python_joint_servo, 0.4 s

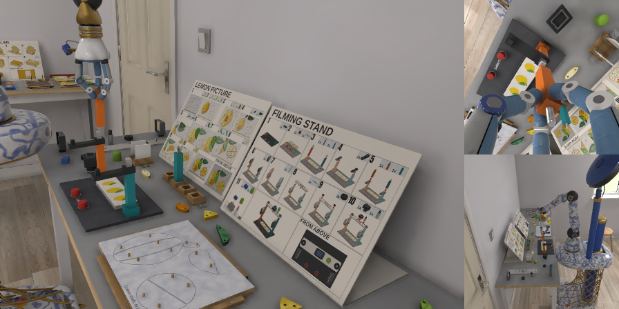R joints -5 -1 -34 129 -1 51 -33, 332 -154 264, 1 -2 -100, 100 8 1, 11, tips 0 -7 145, 16 8 145, -14 7 146. Torso joints 589. Base. Camera 79 -1246 476, 51 79 -33, 85 -53 4
arm.servo_j([-0.081, -0.011, -0.585, 2.247, -0.020, 0.888, -0.569])
arm.gripper.move(0.011)
arm.move_thumb(0.000, -0.007, 0.145)
arm.move_index(0.016, 0.008, 0.145)
arm.move_middle(-0.014, 0.007, 0.146)
torso.move(0.589)
base.move(0.000, 0.000, 0.000)

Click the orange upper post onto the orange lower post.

arm.servo_j([-0.087, -0.023, -0.576, 2.272, -0.027, 0.883, -0.495])
arm.gripper.move(0.000)
arm.move_thumb(0.000, 0.008, 0.136)
arm.move_index(-0.006, -0.003, 0.132)
arm.move_middle(0.008, -0.004, 0.132)
